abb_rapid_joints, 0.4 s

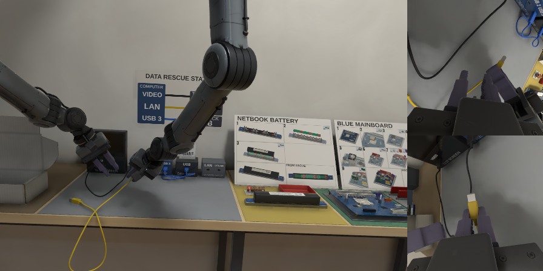R joints -16 9 -30 71 -11 -2 41, 304 -10 65, 55 56 -62, 12 -79 -60, 13. L joints -24 3 -11 88 -30 -35 52, 281 61 94, 29 -49 -82, 21 -81 55, 26. Torso joints 728. Base. Camera -668 -209 411, 98 -4 -19, -3 -100 5
T_ROB_R: MoveAbsJ [-16.0,8.5,-30.2,70.7,-10.8,-2.1,40.9], vmax, fine, tool0;
T_ROB_R: g_MoveTo 12.8;
T_ROB_L: MoveAbsJ [-23.6,3.5,-10.6,87.7,-29.7,-35.4,51.5], vmax, fine, tool0;
T_ROB_L: g_MoveTo 25.7;
Set_torso [727.5];
Set_base [0.0,0.0,0.0];

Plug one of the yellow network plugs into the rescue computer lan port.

T_ROB_R: MoveAbsJ [-5.8,0.2,-35.5,67.1,10.9,-30.4,28.0], vmax, fine, tool0;
T_ROB_R: g_MoveTo 0.2;
T_ROB_L: MoveAbsJ [-30.0,0.0,-15.2,94.1,1.5,-49.9,51.7], vmax, fine, tool0;
Set_base [0.2,0.0,0.0];
